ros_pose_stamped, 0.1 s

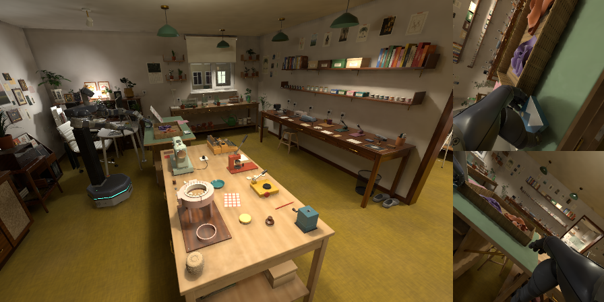R 470 -180 113, 40 14 -91, 85 31 42, 96, tips 15 -12 123, 21 106 124, 4 106 125, -13 107 122, -28 104 102. L 566 367 44, 4 34 -94, -99 11 0, 65, tips 15 -8 124, 21 -88 125, 4 -88 125, -13 -82 122, -28 -84 109. Base. Camera 1269 -2462 787, 14 91 -40, 99 -17 -2
right_pose: {position: {x: 0.4697, y: -0.1805, z: 0.1127}, orientation: {x: 0.561, y: 0.799, z: 0.177, w: 0.124}}
right_gripper: {position: 0.0960}
right_thumb: {thumb_x: 0.0149, thumb_y: -0.0120, thumb_z: 0.1231}
right_index: {index_x: 0.0211, index_y: 0.1057, index_z: 0.1242}
right_middle: {middle_x: 0.0040, middle_y: 0.1063, middle_z: 0.1253}
right_ring: {ring_x: -0.0125, ring_y: 0.1067, ring_z: 0.1216}
right_little: {little_x: -0.0281, little_y: 0.1044, little_z: 0.1022}
left_pose: {position: {x: 0.5665, y: 0.3666, z: 0.0445}, orientation: {x: -0.658, y: 0.733, z: 0.114, w: 0.129}}
left_gripper: {position: 0.0650}
left_thumb: {thumb_x: 0.0154, thumb_y: -0.0077, thumb_z: 0.1244}
left_index: {index_x: 0.0206, index_y: -0.0877, index_z: 0.1253}
left_middle: {middle_x: 0.0039, middle_y: -0.0877, middle_z: 0.1254}
left_ring: {ring_x: -0.0126, ring_y: -0.0821, ring_z: 0.1218}
left_little: {little_x: -0.0277, little_y: -0.0835, little_z: 0.1093}
base: {forward: 0.0000, left: 0.0000, turn_left: 0.000}

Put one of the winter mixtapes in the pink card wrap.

right_pose: {position: {x: 0.4694, y: -0.1806, z: 0.1128}, orientation: {x: 0.561, y: 0.799, z: 0.177, w: 0.123}}
left_pose: {position: {x: 0.5566, y: 0.3491, z: 0.0775}, orientation: {x: -0.640, y: 0.749, z: 0.111, w: 0.131}}
left_gripper: {position: 0.0501}
left_thumb: {thumb_x: 0.0154, thumb_y: -0.0255, thumb_z: 0.1233}
left_index: {index_x: 0.0206, index_y: -0.0777, index_z: 0.1252}
left_middle: {middle_x: 0.0041, middle_y: -0.0798, middle_z: 0.1250}
left_ring: {ring_x: -0.0125, ring_y: -0.0809, ring_z: 0.1218}
